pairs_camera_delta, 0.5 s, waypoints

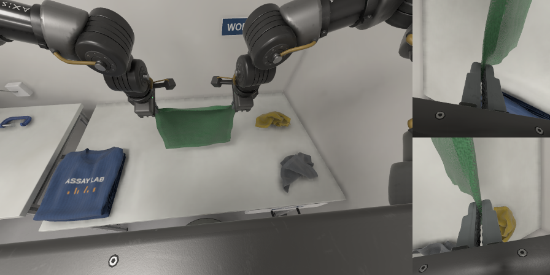R 107 -121 561, -4 19 98, -7 -98 19, 5. L -187 -102 548, -4 19 98, 8 98 -19, 4. Base. Head -5 55. Camera 1524, 0 -57 -82

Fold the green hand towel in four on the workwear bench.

R: position x=+0 y=+31 z=+44 rotation rx=-0.3 ry=+0.2 rz=+0.2 grip=-1 | L: position x=+0 y=+30 z=+45 rotation rx=+0.0 ry=+0.2 rz=+0.1 grip=-4 | base forward=+0 left=+0 turn_left=+0.0 | head pan=+0.2 tilt=+0.0
